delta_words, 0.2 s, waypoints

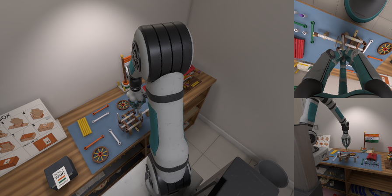R -58 669 541, 1 100 0, -99 1 -11, 5, tips 0 -9 147, 10 -3 146, 6 9 147, -7 9 147, -10 -2 147. Base. Camera 887, 0 74 67, 100 0 0

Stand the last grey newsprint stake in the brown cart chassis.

R left 32 up 4 near 42 ccw 2 close 5t500511494i488506492m490488491r510488491l515502491 B500500500
